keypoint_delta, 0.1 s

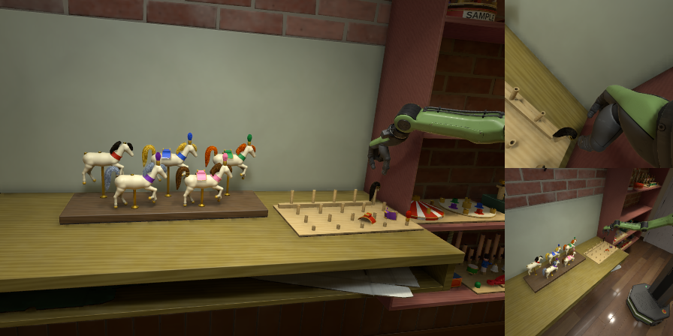R 449 273 1180, 15 98 13, -34 -7 94, 24, tips 15 20 124, 15 74 125, 6 44 74, -10 40 66. Base. Camera 412, 2 25 97, 100 -7 0

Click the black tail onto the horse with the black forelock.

R500502500499500505502501496t500504500i500497500m500500500r500500499 B500500500
